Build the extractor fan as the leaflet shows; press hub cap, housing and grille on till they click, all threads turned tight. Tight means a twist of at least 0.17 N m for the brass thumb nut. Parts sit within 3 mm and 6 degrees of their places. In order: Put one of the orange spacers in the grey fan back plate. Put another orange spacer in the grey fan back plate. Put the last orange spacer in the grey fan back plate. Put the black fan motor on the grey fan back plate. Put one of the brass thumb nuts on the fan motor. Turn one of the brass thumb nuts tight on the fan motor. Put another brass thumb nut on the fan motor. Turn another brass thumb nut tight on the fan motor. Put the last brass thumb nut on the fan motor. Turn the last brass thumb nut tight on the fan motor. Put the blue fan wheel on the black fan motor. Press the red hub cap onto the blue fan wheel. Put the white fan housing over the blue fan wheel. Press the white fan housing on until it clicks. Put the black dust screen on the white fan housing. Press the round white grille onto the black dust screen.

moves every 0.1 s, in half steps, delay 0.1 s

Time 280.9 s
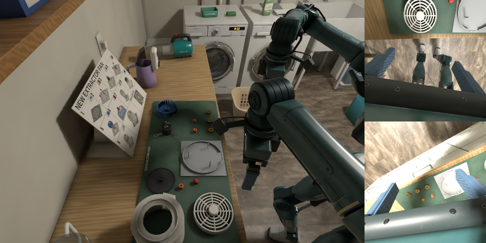C544 R569614395500600500476500403110e610573457 L539615326499600500522501597110e568567257

hold
B502500504
B506500515
B511500531
B516500545
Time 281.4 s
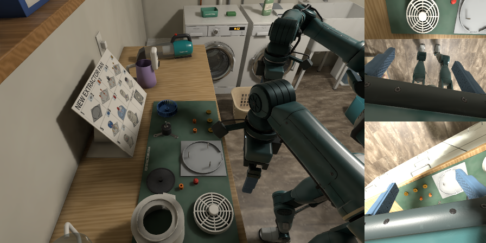C544 R564614392500600500481500402110e602573455 L538615321499600499518501598110e570567253

B520501556
B524501564
B526501569
B526501570
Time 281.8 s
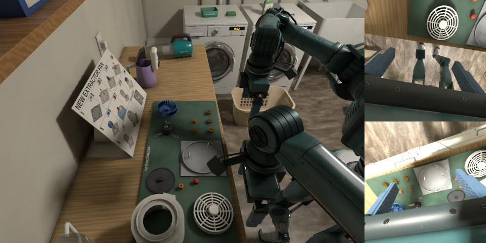C544 R546614374500600500500500400110e571573444 L534615300499600499499500600110e578567240

B525501568
B523501563
B519501555
B515501543
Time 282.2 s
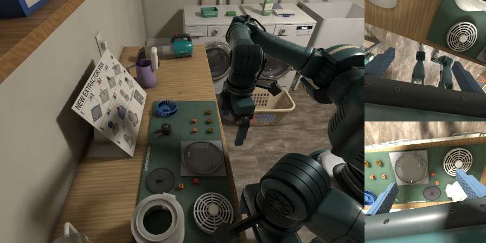C544 R532614353501600500519500402110e543573426 L534615278499600500479500598110e590567227

B510500529
B505500514
hold
hold
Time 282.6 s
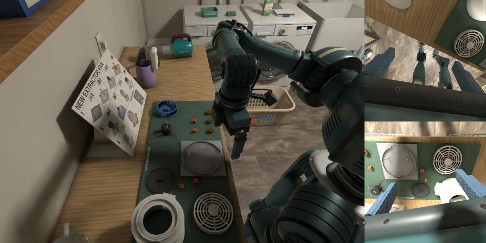C544 R529614347500600500525500403110e536573420 L536615271499600499474500597110e593568224

hold
hold
R487518499500506500460
R477536499500512500460
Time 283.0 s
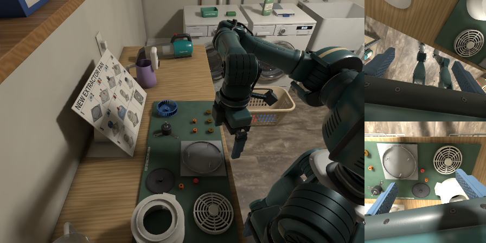C544 R528616347500600500523500403105e536574420 L536615272499600499474500597110e593567224

R464556497500516500460
R453570497500522500460
R448578495500524500460
R448578495500524500460
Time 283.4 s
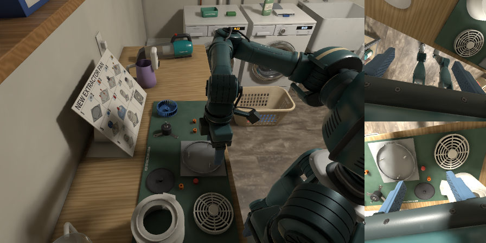C544 R519630346501600501508500400069e534581419 L536615272499600499474501597110e593567224

R448578495499524502465
R448578495499524502500
R449578497499524502500e493532486
R449578497499524502500e493532482
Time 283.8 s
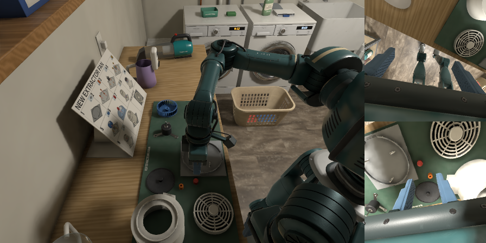C544 R507648345500600500489500401034e532589416 L536615272499600499474501597110e593567224

R450580496500526500500e493532477
R454580495498524499500
R469566495499516502500
R483550499499506502500
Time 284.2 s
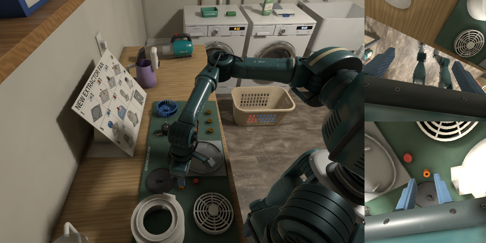C544 R498665345500600500473501404034e531596411 L536615272499600499474501597110e593568224

R494528499
hold
hold
hold
hold
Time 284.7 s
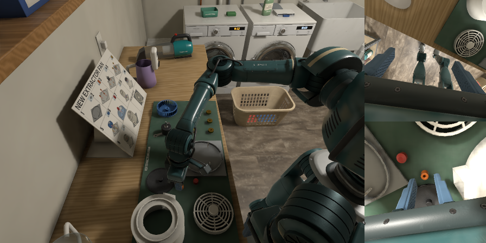C544 R497668345500600500473500404034e531598410 L536615272499600499474501597110e593567224

R500500500
R500508500
R502520501
R503526499
R501524498
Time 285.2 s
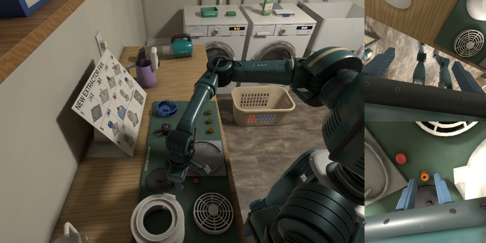C544 R497671345500600500473500404034e531600410 L536615272499600499474501597110e593568224

R500518500500500500475
hold
R500502500
hold
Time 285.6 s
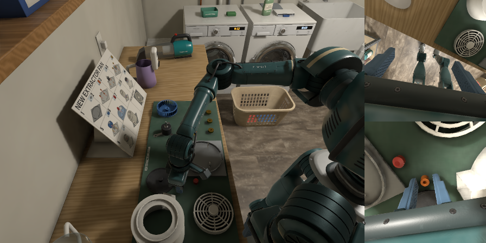C544 R497674345500600500473500404021e531601410 L536615272499600499474501597110e593567224

hold
hold
hold
R502480512
R505462524
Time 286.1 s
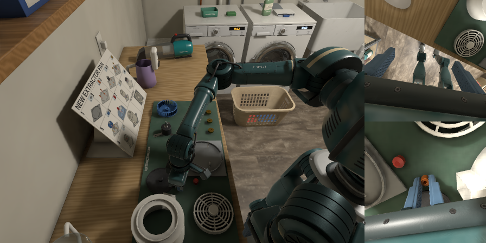C544 R498674345500600500473500404015e531600411 L536615272499600499474501597110e593568224

R511456550
R516462573
R520466585
R519470587
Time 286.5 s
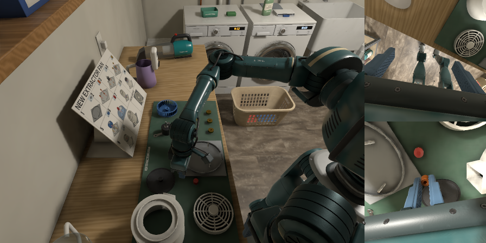C544 R500665357500600500473500404015e536595426 L536615272499600499474500597110e593568224

R519476582
R517486575
R512504553
R506518531
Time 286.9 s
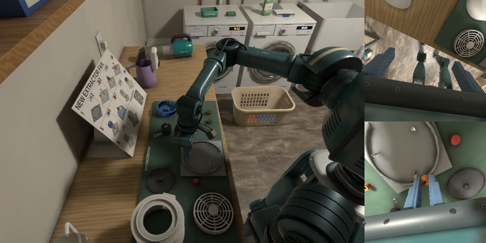C544 R504660375500600500473500404015e543594439 L536615272499600499474500597110e593568224

R503516514
hold
hold
hold
R500504500
